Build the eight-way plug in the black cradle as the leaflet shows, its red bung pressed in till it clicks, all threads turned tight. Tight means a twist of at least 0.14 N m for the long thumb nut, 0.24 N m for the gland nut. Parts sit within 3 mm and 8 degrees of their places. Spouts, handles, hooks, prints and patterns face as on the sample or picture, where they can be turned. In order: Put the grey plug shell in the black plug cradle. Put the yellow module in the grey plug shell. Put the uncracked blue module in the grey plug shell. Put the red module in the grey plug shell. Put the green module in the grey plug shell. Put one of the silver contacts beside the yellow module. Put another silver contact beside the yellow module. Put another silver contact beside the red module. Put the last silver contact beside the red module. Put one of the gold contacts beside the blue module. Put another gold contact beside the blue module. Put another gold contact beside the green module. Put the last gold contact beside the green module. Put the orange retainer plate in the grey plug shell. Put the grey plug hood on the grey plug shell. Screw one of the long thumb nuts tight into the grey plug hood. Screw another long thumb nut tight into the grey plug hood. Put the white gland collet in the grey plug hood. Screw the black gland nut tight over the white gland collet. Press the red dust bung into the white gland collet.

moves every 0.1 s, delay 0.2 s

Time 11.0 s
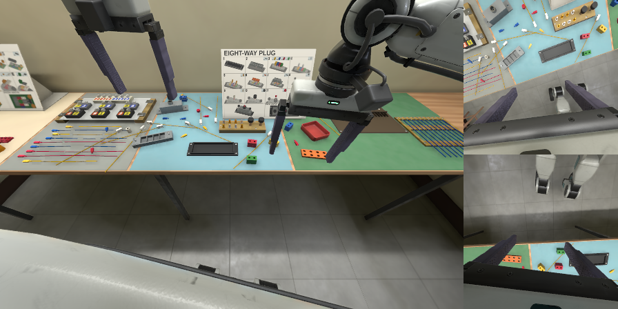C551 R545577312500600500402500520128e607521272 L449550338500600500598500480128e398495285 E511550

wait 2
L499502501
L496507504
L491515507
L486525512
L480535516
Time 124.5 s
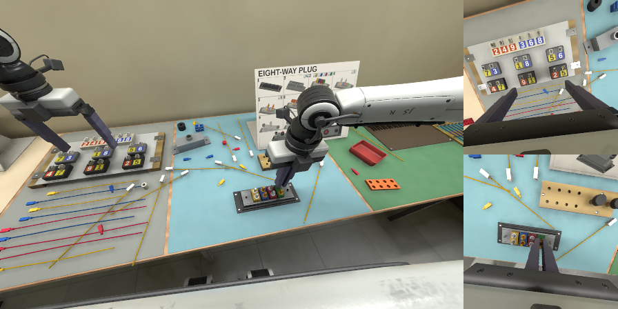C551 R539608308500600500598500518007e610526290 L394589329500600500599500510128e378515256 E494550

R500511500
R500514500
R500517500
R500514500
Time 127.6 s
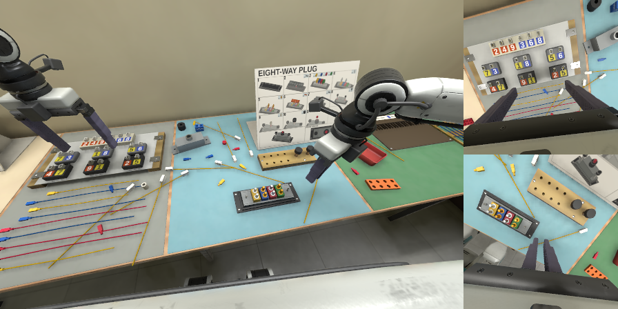C550 R565602311500600500582500557015e628528270 L394589329500600500599500510128e378515256 E494550

R551504505500481499500
R552505505500480500500
R552505504500480500500
R551504504500481499500
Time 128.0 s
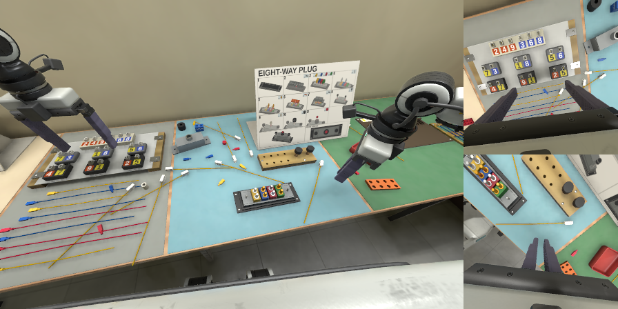C550 R587604313500600500562500578015e636533255 L394589329500600500599500510128e378515256 E494550

R551504504500481499500
R551505504500480499500
R548507504500480499500
R544510504501480499500
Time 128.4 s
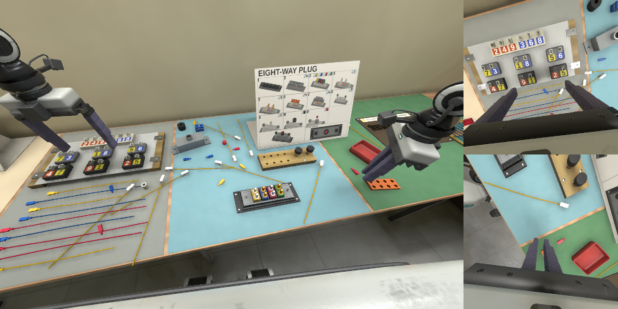C551 R610605314499600500537501593015e639536245 L394589329500600500599500510128e378515256 E494550

R536516503501482499500
R525521502500484499500
R514521502500487499500
R506516501500492500500
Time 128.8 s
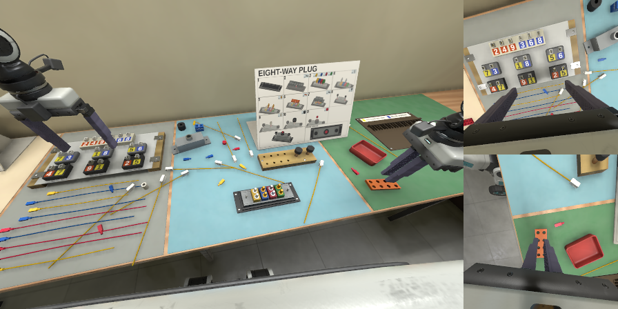C550 R629610316500600500509500600015e639537241 L394589329500600500599500510128e378515256 E494550

R502510500500497500500
R500505500
R500502500
hold
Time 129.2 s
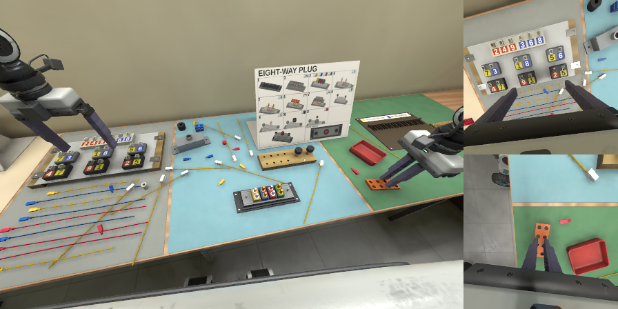C550 R633617316500600500496500600015e639537243 L394589329500600500599500510128e378515256 E494550

hold
R500500500500499500539
hold
R500500500500500500500
hold
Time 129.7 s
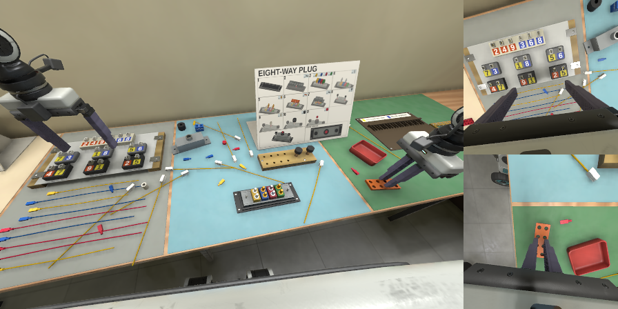C551 R633618316500600500495500600015e639537243 L394589329500600500599500510128e378515256 E494550

hold
hold
hold
hold
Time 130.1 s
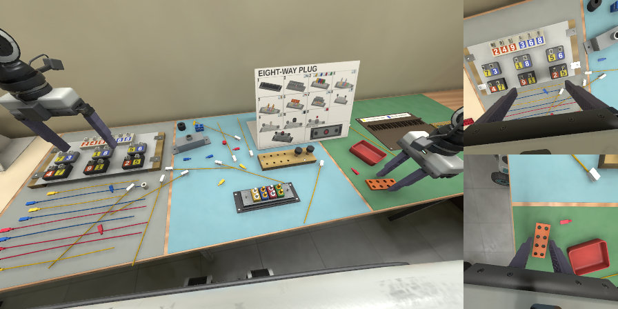C551 R633618316500600500495500600054e639537243 L394589329500600500599500510128e378515256 E494550

hold
R500502500
R500505500
R501508500
R501509500
R500506500
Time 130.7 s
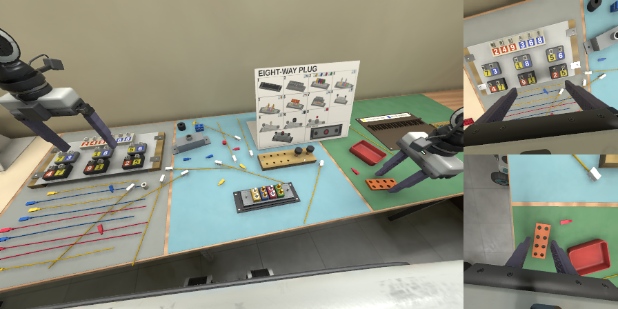C550 R633619316500600500496500600054e639537243 L394589329500600500599500510128e378515256 E494550

hold
R499501500
hold
hold
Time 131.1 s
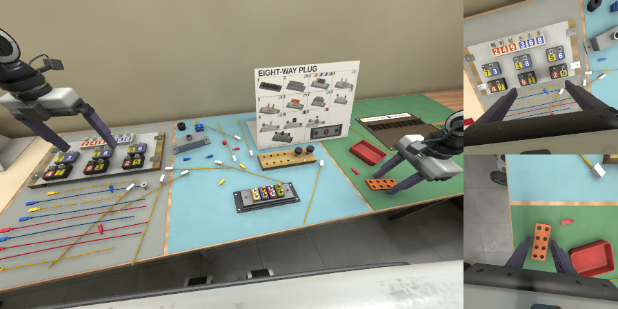C551 R633621316500600500496500600054e639537243 L394589329500600500599500510128e378515256 E494550

hold
R500500500500500500460
R500500500500500500460
R500500500500500500460
hold
R500500500500500500460
R500500500500500500490
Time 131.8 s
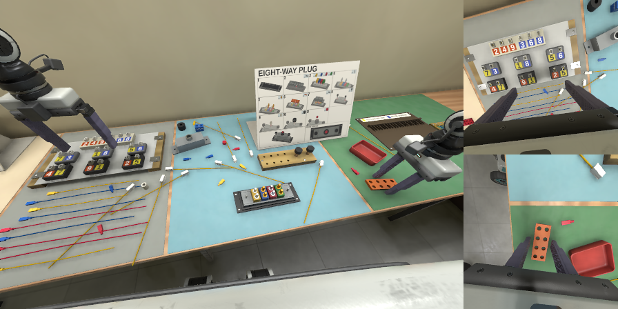C551 R633622316500600500496500600048e639537243 L394589329500600500599500510128e378515256 E494550

R500499500500500500490
R500497500500500500490
R500491500
R499481499
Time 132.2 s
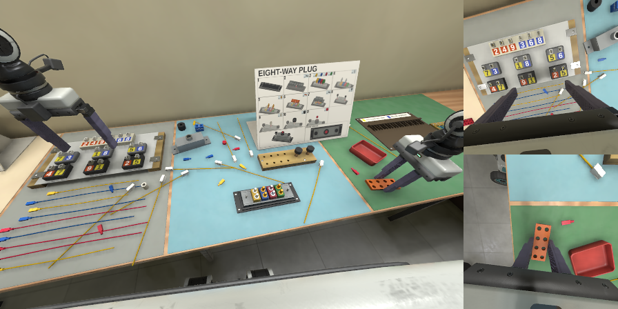C551 R633621316500600500495500600037e639537243 L394589329500600500599500510128e378515256 E494550

R491472499
R480467498500499500500
R467471497500498500500
R455481495500498500500
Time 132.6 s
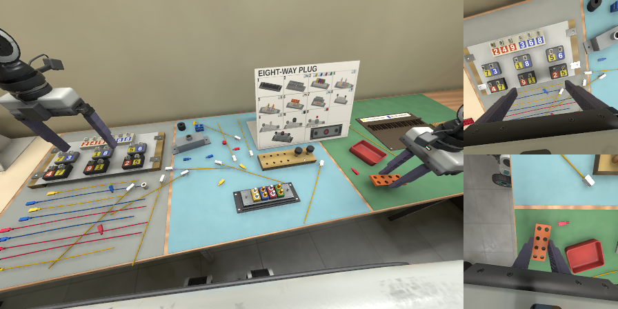C550 R630612316500600500495500600037e639537242 L394589329500600500599500510128e378515256 E494550

R448490494499498500500
R445494494499498500500
R444496494500498501500
R444496494500498501500
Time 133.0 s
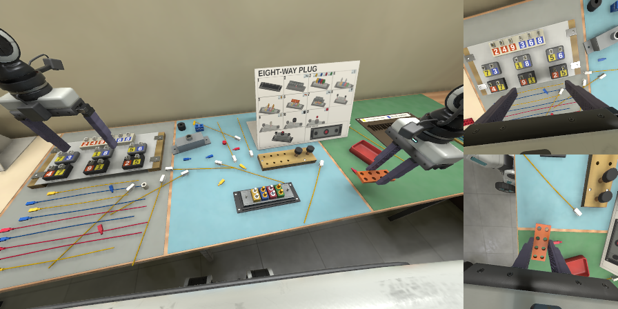C550 R611604314501600500492500600037e639536243 L394589329500600500599500510128e378515256 E494550

R445495494
R445495494499498501500e490492531 Le500500500
R444495494e487489535
R445495494500498501500
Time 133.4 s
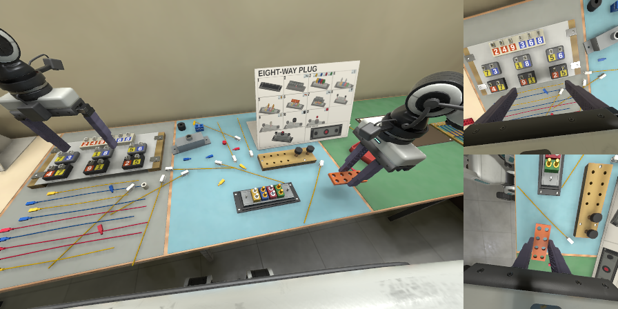C551 R586603311501600500490500599037e636535253 L394589329500600500599500510128e378514256 E494550

R445496493500498501500
R444495494500498501500
R444495494
R445495494500498501500e464490541
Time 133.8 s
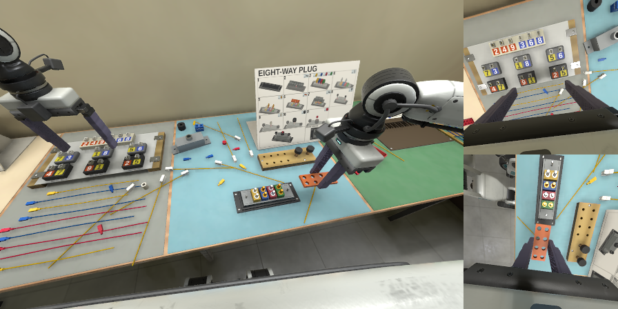C550 R562600308501600500487500599037e629531270 L394589329500600500599500510128e378514256 E494550

R448500495e463491537
R452507495500498501500
R463513496
R479516498500499501500
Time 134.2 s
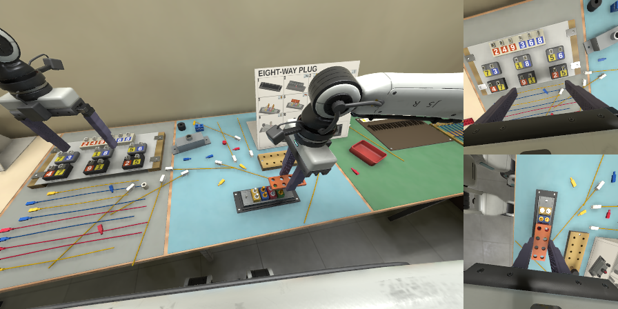C550 R539600306501600500484500599037e614527288 L394589329500600500599500510128e378514256 E494550

R491515499
R497510500
R500506500
hold
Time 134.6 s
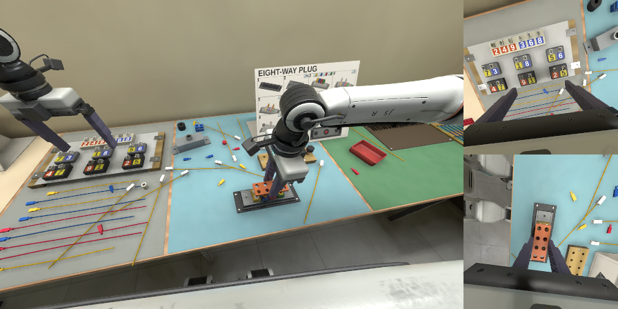C551 R530606304500600500483500598037e604530296 L394589329500600500599500510128e378514256 E494550

hold
R500500501
hold
R500500500
hold
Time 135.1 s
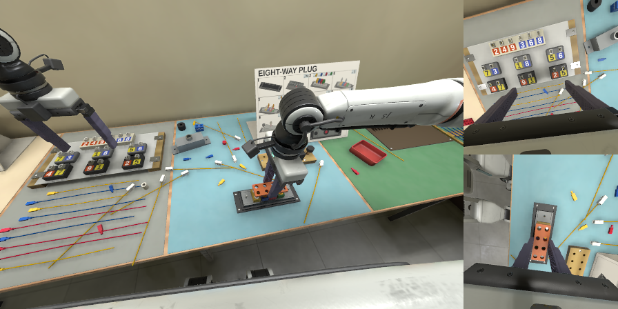C551 R530607305500600500483500598037e604531296 L394589329500600500599500510128e378514256 E494550

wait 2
R500501500
R500502500500499500500
R499504500
R499507501
R500509500
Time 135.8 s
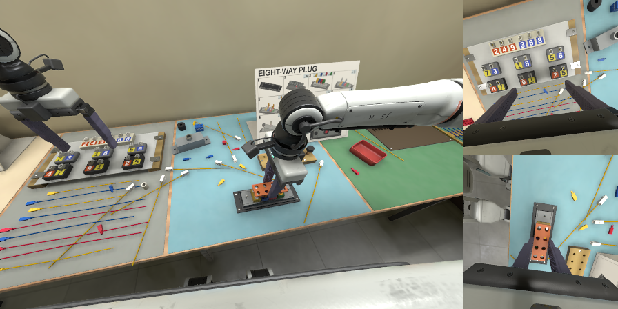C551 R530608305500600500482500598037e604531296 L394589329500600500599500510128e378514256 E494550

R500510500
R500508500
hold
R500501500
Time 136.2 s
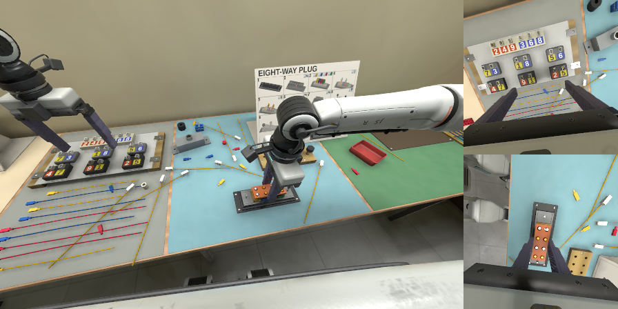C551 R530611305500600500482500598037e604533296 L394589329500600500599500510128e378514256 E494550

hold
hold
R500500499500500500513 L501500500500500500460
L503501502500502500460
R500500500 L510502506500506500460
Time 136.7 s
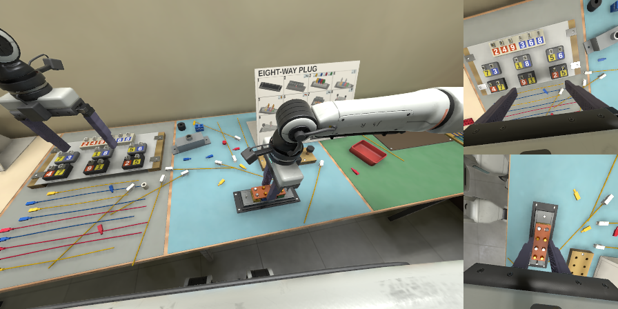C551 R530612305500600500482500598037e604533296 L394589329500600500599500510128e378514256 E494550

L519502510500509500500
L528503515500513500460
L534504518500517500463
L537506520500519500500
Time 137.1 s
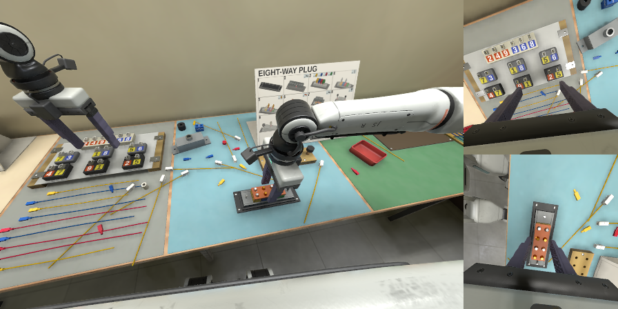C551 R530612305500600500482500598050e604533296 L400589332500600500600500500090e380514259 E494550

L538506521501519500500e523499526
R500499500 L538505521501519500500e525498525
R500495500 L538505520500519500500
R501485501 L538505520500519500500
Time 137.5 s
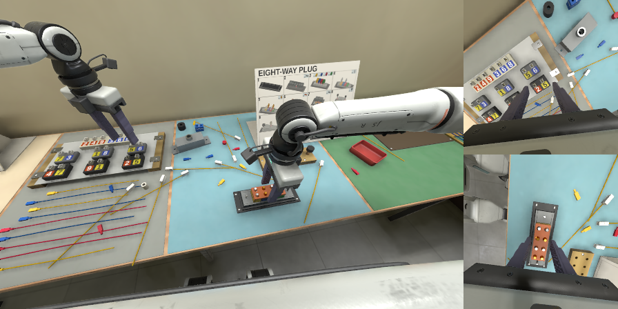C551 R530612305500600500482500598050e604533296 L416592341500600500596500472063e389514270 E494550

R503475504 L538505520500519500500
R511470514 L538505521501519499500
R520471524e513485489 L538505521501519499500e532506520
R528479533 L537505521501519500500
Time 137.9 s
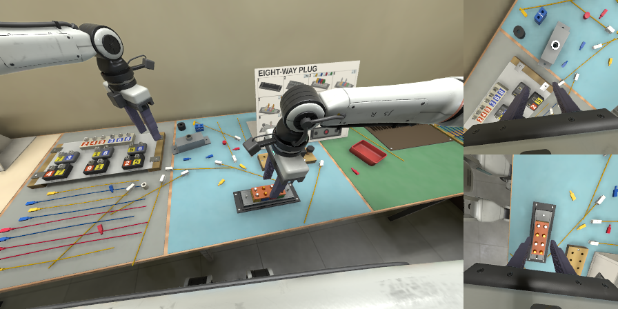C550 R531604306500600500482500598050e605531295 L433594350500600499584500445063e401517281 E494550

R534486539 L537505520501519500500
R536490542 L535509518500519500500
R535491542 L531512517500518500500
R535491542 L523517513501517500500
